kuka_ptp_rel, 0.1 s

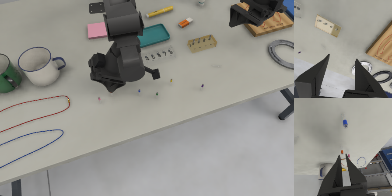R joints 4 41 67 71 125 88, 511 -327 47, 6 -57 -82, 99 10 0, 16. L joints 27 23 75 79 91 54, 366 107 127, 6 0 -100, -44 90 -3, 75. Camera 895 -267 607, -51 6 -86, 15 99 -1

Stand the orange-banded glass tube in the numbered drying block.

R: PTP_REL {A1 -0.07, A2 0.04, A3 0.99, A4 -0.83, A5 0.03, A6 0.00}
